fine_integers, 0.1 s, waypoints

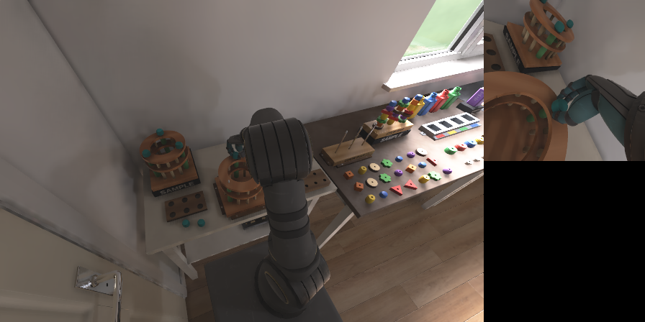R 507 -21 169, -1 0 -100, 89 45 -1, 20, tips 11 22 104, 21 55 105, 5 56 105. Base. Camera 12 132 743, 61 -22 -76, -34 -94 0
50688,-2104,16857,-16368,-26716,56,2047,1116,2207,10424,2051,5451,10521,544,5578,10502,0,0,0

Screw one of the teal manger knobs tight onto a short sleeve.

50714,-2120,16679,-24398,-19622,148,607,1283,3154,10206,1969,5024,10418,533,5087,10314,-4,4,0
